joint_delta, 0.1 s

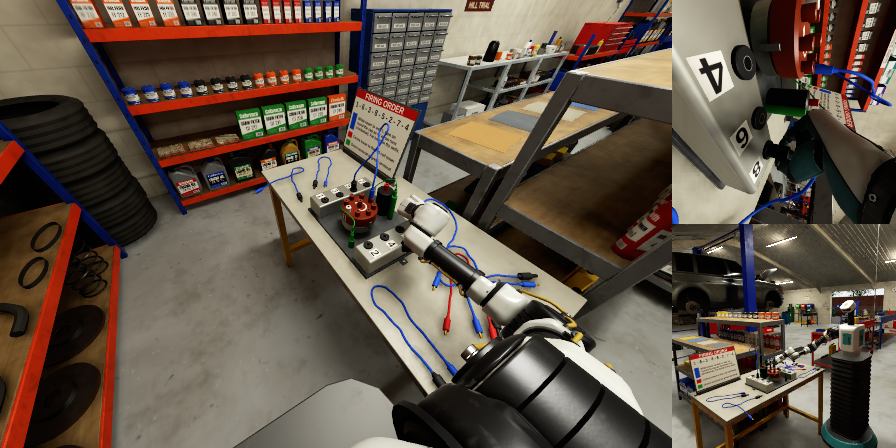R joints -4 52 96 7 -48 -3, 464 -599 104, 13 -72 -68, 98 17 1, 6, tips 12 32 123, 16 63 125, 7 45 63, -10 43 56, -22 42 51. Torso joints 364. Base. Head -30 42. Camera 75 -48 651, 62 -37 -69, -50 -87 1

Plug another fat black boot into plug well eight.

R496506504502498504494t505531485i506467483m500500500r500500500l501499500 B500500500
